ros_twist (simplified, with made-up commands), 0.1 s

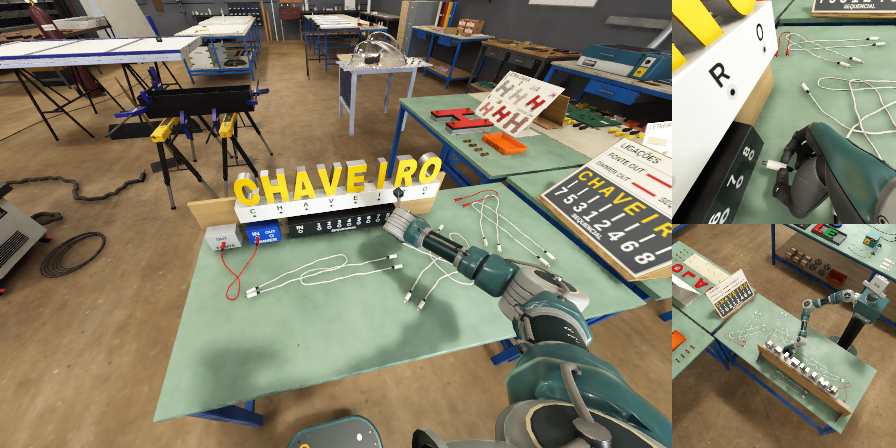R 650 -335 47, 59 24 -77, 1 -95 -30, 1, tips 17 34 107, 19 55 109, 7 45 65, -10 43 57, -22 41 52. Base. Head -11 46. Camera 132 -21 668, 68 -14 -72, -20 -98 0

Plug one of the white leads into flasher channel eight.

twist: {linear: {x: 0.025, y: -0.013, z: 0.009}, angular: {x: 0.01, y: 0.27, z: -0.17}}
gripper: {position: 0.000}
thumb: {thumb_x: 0.000, thumb_y: 0.000, thumb_z: 0.000}
index: {index_x: 0.000, index_y: 0.000, index_z: 0.000}
middle: {middle_x: 0.000, middle_y: -0.010, middle_z: -0.001}
ring: {ring_x: 0.000, ring_y: 0.000, ring_z: 0.000}
little: {little_x: 0.000, little_y: 0.000, little_z: 0.000}
cmd_vel: {linear: {x: 0.000, y: 0.000}, angular: {z: 0.00}}
head: {pan: 0.00, tilt: 0.00}
